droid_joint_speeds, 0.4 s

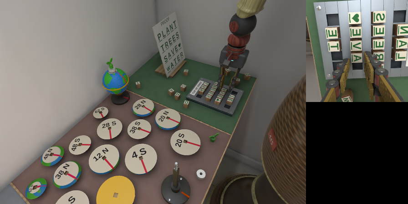R joints 50 16 62 91 0 11 63, 297 -312 47, 0 0 -100, 93 -37 -1, 28. Torso joints 374. Base. Camera 438 338 602, 21 -66 -72, -97 -21 -8

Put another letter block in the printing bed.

[0.05, -0.14, -0.04, 0.10, -0.16, 0.06, -0.01, 0.79, 0.000, 0.000, 0.000, 0.000]
